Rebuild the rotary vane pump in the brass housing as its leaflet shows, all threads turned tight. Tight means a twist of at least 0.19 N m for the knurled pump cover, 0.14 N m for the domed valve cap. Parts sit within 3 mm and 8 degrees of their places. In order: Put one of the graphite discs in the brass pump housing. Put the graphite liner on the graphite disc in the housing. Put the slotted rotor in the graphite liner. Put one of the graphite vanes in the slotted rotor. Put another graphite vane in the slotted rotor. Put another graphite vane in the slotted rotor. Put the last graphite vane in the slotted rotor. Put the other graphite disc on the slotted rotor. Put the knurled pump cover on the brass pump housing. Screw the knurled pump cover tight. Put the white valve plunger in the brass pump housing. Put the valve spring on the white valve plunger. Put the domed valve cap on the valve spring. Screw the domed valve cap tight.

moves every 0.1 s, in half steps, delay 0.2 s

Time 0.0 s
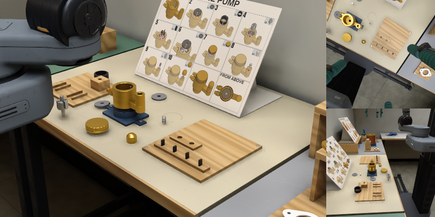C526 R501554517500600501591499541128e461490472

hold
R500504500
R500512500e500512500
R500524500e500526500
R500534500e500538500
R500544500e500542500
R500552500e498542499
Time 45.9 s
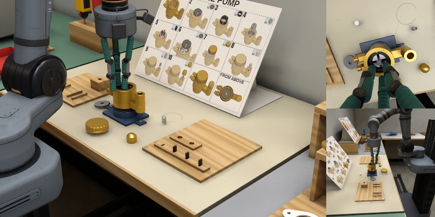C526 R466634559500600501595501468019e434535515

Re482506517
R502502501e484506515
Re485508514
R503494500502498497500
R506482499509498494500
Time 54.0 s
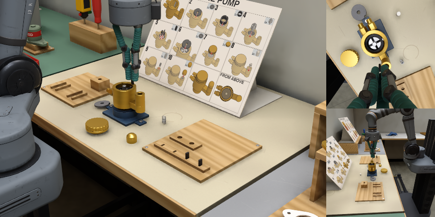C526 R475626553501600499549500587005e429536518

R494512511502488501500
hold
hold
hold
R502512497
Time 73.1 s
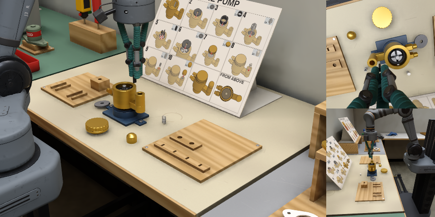C526 R476626557500600500405501530005e430539522

R494512511
hold
hold
hold
R501510498500502500500
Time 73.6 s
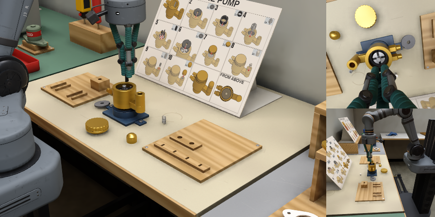C526 R472629564501600501405500530005e429540525

R501522498
R500524500500502500500
R500520500
R500516500
R500510500
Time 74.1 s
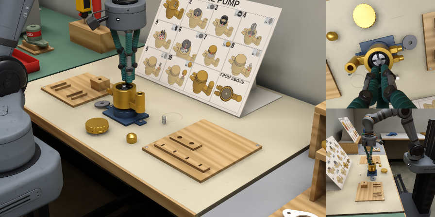C526 R472632564500600500405500531005e429541526

R500506500
hold
R500500500
hold
R500500500500500500514
hold
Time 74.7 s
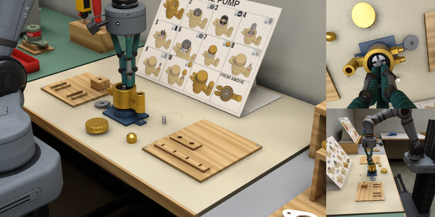C526 R472635564501600501405500532005e430541526

hold
hold
hold
hold
hold
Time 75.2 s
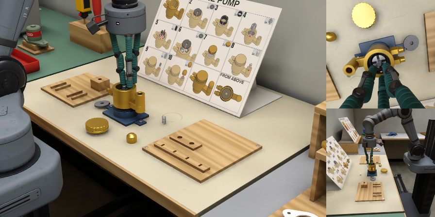C526 R472635564501600501405500532019e430541526

hold
R500488503504500498500
R498476506510502493508
R485466514524504488500
R469464524535504484513
R459472534538504483500
R455486536533504490504
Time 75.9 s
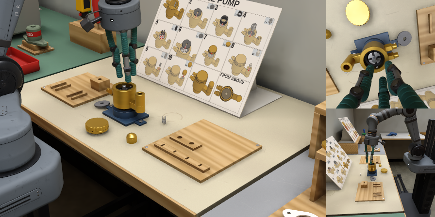C526 R471631566505599510406502533026e424539522

R462496531522504497500
R465502526510504503509
R458518529505504506500
R453536532501504506509
R462552524487506508500
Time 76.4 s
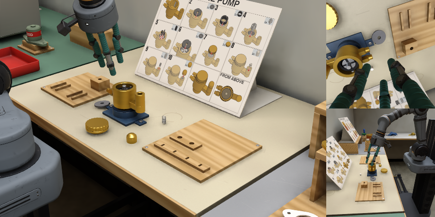C526 R460627574514593533407500538041e409535512

R475562514471506508500
R488562506461506508500
R496554499458506506500
R499542494460506503500
R502532494466506502500
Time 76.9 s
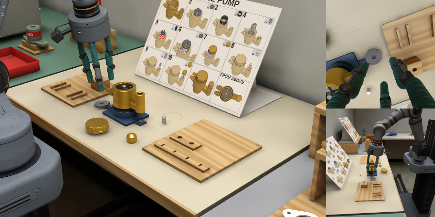C526 R451642580508599512410502543050e414540525

R502518497480504500500
hold
hold
hold
R498514496500498500506
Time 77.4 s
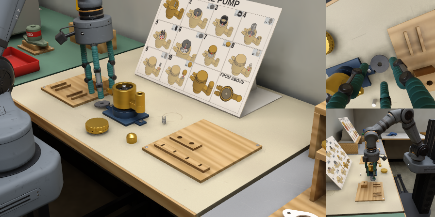C526 R452648579507599491411511545050e420547539

R496528492500498500503
R498530493
R501526496
R501516498
hold
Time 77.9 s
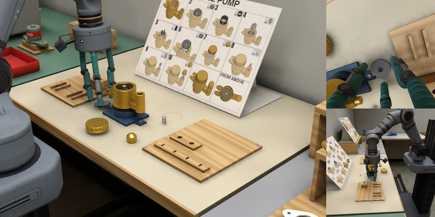C526 R451652577507599491411511544053e420548540

hold
R500498500498500499485
R500500500
hold
hold
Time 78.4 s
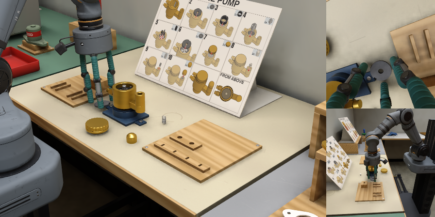C526 R451654577508599490411511544051e421548541

hold
hold
R500500500500500500494
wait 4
R499486502
R498470503502496501500
R496450505502482504500
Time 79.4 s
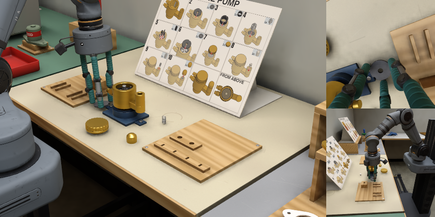C526 R451654577508599490411511544043e421549541

R494434505501466506500
R496426505500458507500e491482476
R500424500500454507500
R513428490502454507500
R527438478502456507500
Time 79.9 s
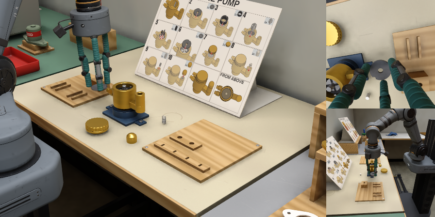C526 R450640578506600493403508524043e418544535

R537458468501458506500
R540478463499462504500
R538492466499468504500
R536498469500472503500
R540502463502468504500
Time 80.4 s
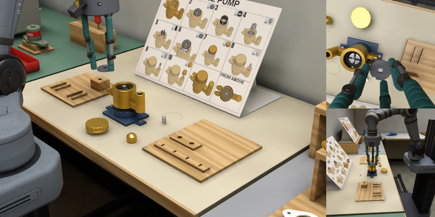C526 R457626572503600497401503483043e421539527

R546506459503464502500
R538510466503470502500
R523512480502478501500
R509508492
hold
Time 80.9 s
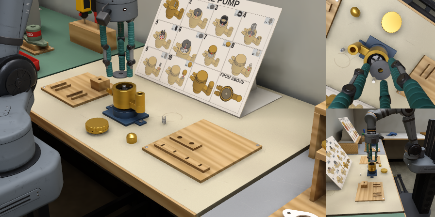C526 R468627563500600501411500455043e427537522

R500500500
R500500500
R500502500500498500500
R500510500
R500518500502496501500
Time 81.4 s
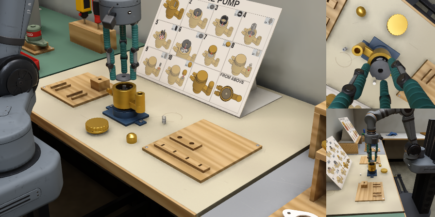C526 R469628562500600500413500451043e428537522

R502524501502494501500
R503524500
R500518500500498500500
R500512500
R500506500
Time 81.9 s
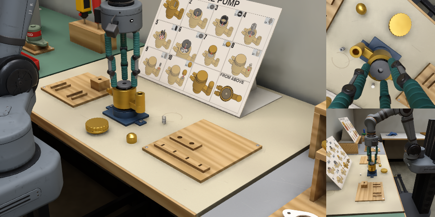C526 R469633562499600501415500448043e429538523

hold
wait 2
R500500500500502500500
hold
hold
R500500500500500500510
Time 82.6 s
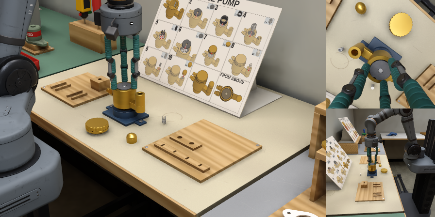C526 R469634562500600501415500448043e429538523

hold
hold
hold
hold
hold
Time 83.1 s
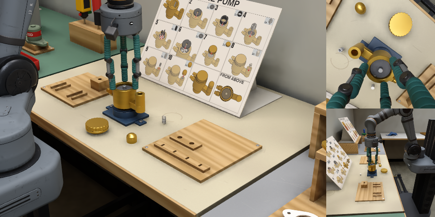C526 R469634562500600501414500448053e429538523

R497490498505498496500
R493480492513496492505
R483478482524490485500
R475484474532486481510
R468490466530484480500
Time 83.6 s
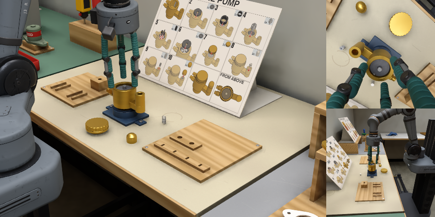C526 R469632561502600506415505447053e426537520

R468496463520484483503e413498450
R469500464510486490500e435502474
R468506466500486497506e458500486
R467520460490482500500e476500495
R464536455483480502500e490498503
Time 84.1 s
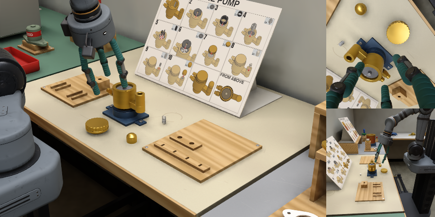C526 R461630552515594530426531440066e403534504

R469548464472480507500
R482550477463482512500
R497546488464486515500
R498534493470490513500
R496518495482494507500
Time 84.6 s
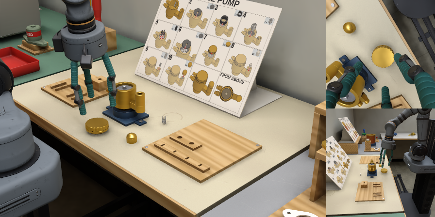C526 R453640543505599510438511422072e405534507

R498506499
hold
hold
R500512500502500501500
R501524498502500501497
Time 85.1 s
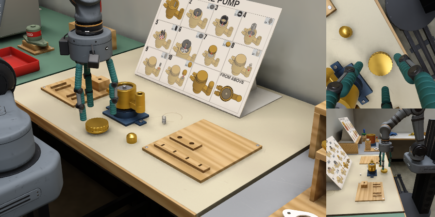C526 R453644542500600500441500420072e413536513

R504530498
R501530498500500500497
R500526500
R500522500
R500512500
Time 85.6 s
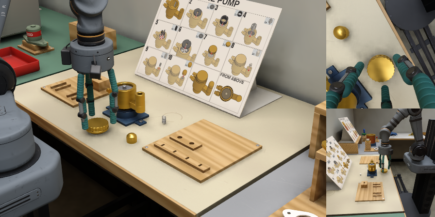C526 R453651542500600500441500420067e417537515

R500504500
hold
R500500500500500500483
hold
hold
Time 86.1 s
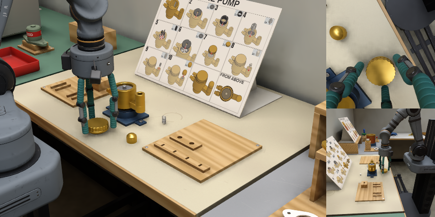C526 R453653542500600500441500420067e419537517

hold
hold
hold
R500500500501500498493
hold
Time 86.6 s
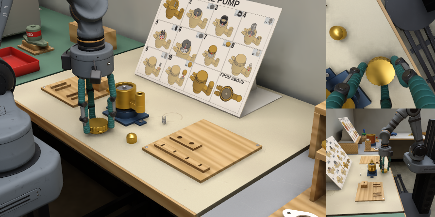C526 R453653542500600500441500419057e419537517

hold
R500500500500500500504
hold
hold
R500484500
R500464500500498500500
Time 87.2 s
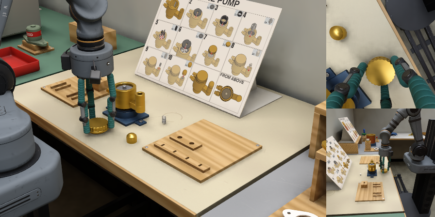C526 R453653542500600500441500419057e418537517

R500436500500490500500
R502412501500484500500
R507400508500480500500
R514404518500480500500
R529424534500480500500
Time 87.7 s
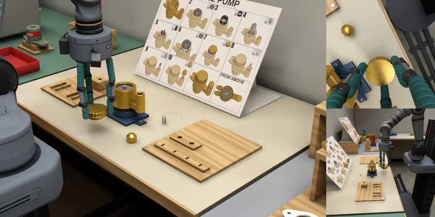C526 R453640542500600501446501416057e412535511

R540448547499482502500
R538472546500486503500
R533490540503488500500
R535500544504488498500
R540502550501486498500
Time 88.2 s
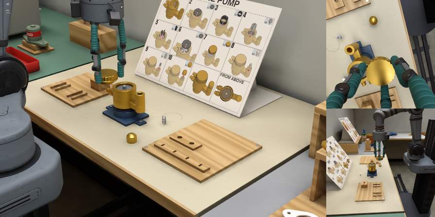C526 R460623551499600499461499408057e416535514

R535510544500488500500
R522512527503492500500
R509506512
R502500501501498498500
hold
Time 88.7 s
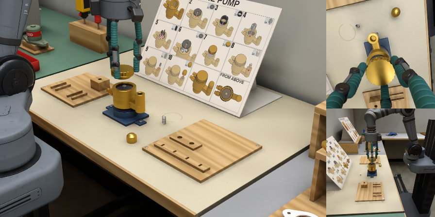C526 R469625561499600500471500404057e427538522

R500498500
R498498499
R500510500e498506506
R501522498
R501524498
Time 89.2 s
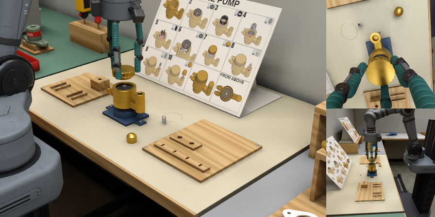C526 R469625562500600500472500404057e427538522

R501520498
R501516498500502500500
R500514500
hold
hold
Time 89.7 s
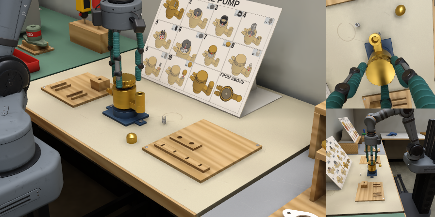C526 R470632562500600500472500404057e427539524

R501502498500544500500
R503502500500590500500
R503502500500606500500
R502502501500608500500
R502500501500608500500
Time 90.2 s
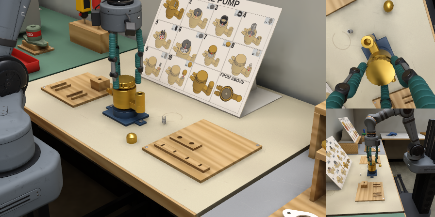C526 R469632562500600500451500413057e427539524

R502500501500608500500
R503500500502608501500
R503500500502606501500e496510502
R502500501500608500500
R502500501500608500500
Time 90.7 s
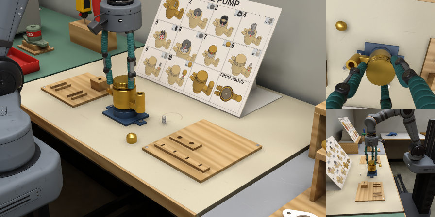C526 R469632562500600500400500506057e426540524

R502500501500608500500
R502500501500608500500
R502500501500608500500
R502500501500608500500
R502500501500608500500
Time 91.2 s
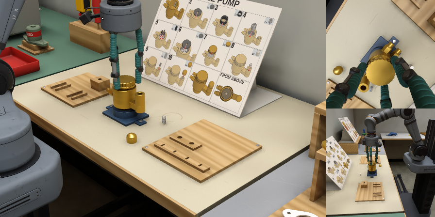C526 R469633561500600500453500588057e425542525

R502500501500608500500
R502500501500606500500
R502500501500606500500
R502498501500606500500e497508500
R502498501500608500500
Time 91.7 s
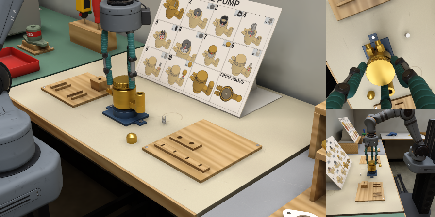C526 R469633561500600500550500586057e425543525

R502498501500608500500
R502498501500606500500
R502498501500606500500
R502498501500600500500
R502498501500564500500
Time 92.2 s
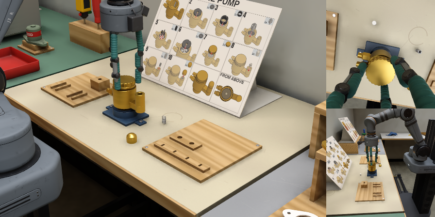C526 R469633561500600500600500503057e425544525

hold
hold
hold
R502500501500500500510
R502500501500500500508
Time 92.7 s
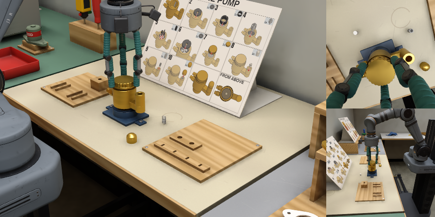C526 R469633561500600500590500456057e425545525

hold
hold
R498500499500476500500
R498500499500434500500e497502498
R500500500500406500500
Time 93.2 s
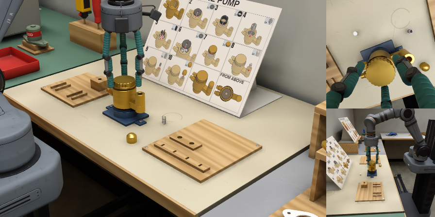C526 R470633561500600500591500458065e425545525

R500500500500398500500
R500500500500396500500
R500500500500396500500
R500500500500398500500
R500502500500396500500
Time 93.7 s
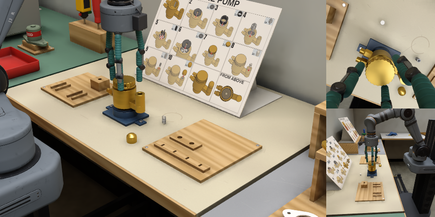C526 R469633561500600500590500544065e425544525

R500500500500396500500
R500500500500396500500e499504502
R500500500500398500500
R498500499500396500500
R503500500500396500500
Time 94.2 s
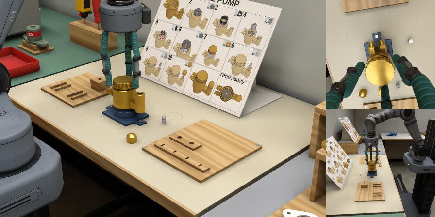C526 R469633562500600500514500599065e425543525

R502500501500398500500
R500500500500396500500
R498500499500398500500
R500500500500396500500
R500500500500396500500
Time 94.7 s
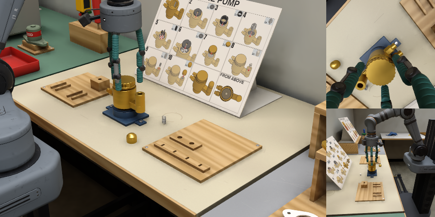C526 R469633561500600501426500567065e425542524

R500500500500396500500
R500500500500396500500
R500500500498396499500
R500502500498396499500e500502503
R500500500500396500500
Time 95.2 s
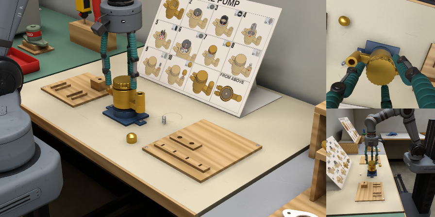C526 R469633562500600501403500475065e426540524

R500500500500396500500
R501500498500420500500
R500500500500462500500
R500500500500490500500
R500500500
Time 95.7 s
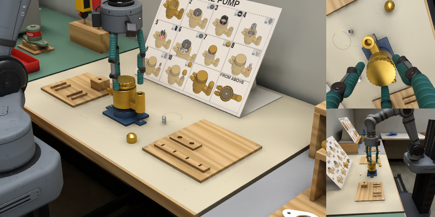C526 R470633561500600501454500411065e427539524

hold
R500500500500502500485
hold
hold
hold
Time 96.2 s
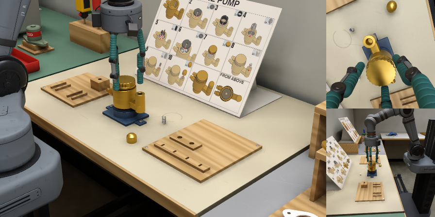C526 R469633562500600501455500411064e427539524

R500500500500526500500
R500500500500568500500
R500500500500596500500
R500500500500604500500
R500500500500604500500
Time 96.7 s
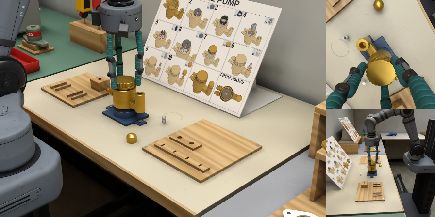C526 R469633561500600501428500430057e427539524

R500500500502604501500
R502500501502604501500
R502498501500606500500e495510504
R502498501500604500500
R502498501502606501500
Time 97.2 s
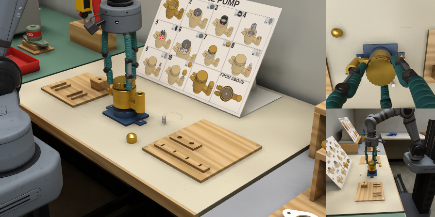C526 R469633561500600501402500522057e426540524

R502498501502606501500
R502498501502606501500
R502498501502604501504
R502498501501606498500
R502498501501606498500
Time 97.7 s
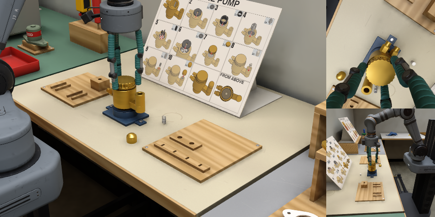C526 R469633561500600500456500590056e425542525

R502498501500606500500
R502498501500604500500
R502498501501604498500e493512500
R502498501501604498500
R502498501501604498500
